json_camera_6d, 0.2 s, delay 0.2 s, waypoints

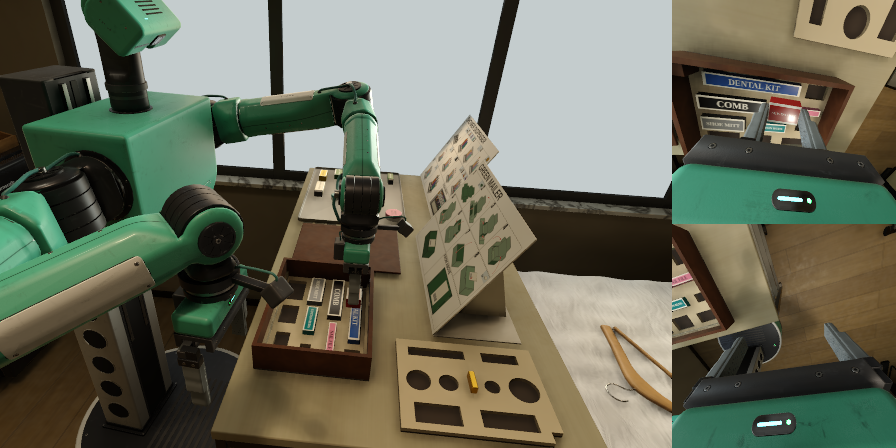R -153 180 550, -4 87 50, -19 48 -86, 110. L 37 138 838, -5 92 39, -9 39 -92, 42. Base. Camera 1469, 4 -87 -49
{"right": {"position": [-0.153, 0.180, 0.550], "rotation": [0.982, 0.124, -0.144, -0.186, 0.481, -0.857], "gripper": 0.110}, "left": {"position": [0.037, 0.138, 0.838], "rotation": [0.995, 0.078, -0.063, -0.088, 0.386, -0.918], "gripper": 0.042}, "base": [0.000, 0.000, 0.000]}

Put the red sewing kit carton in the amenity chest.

{"right": {"position": [-0.153, 0.180, 0.551], "rotation": [0.981, 0.132, -0.141, -0.187, 0.476, -0.859], "gripper": 0.110}, "left": {"position": [0.033, 0.182, 0.778], "rotation": [0.995, 0.075, -0.064, -0.087, 0.358, -0.930], "gripper": 0.038}, "base": [0.001, -0.001, 0.001]}
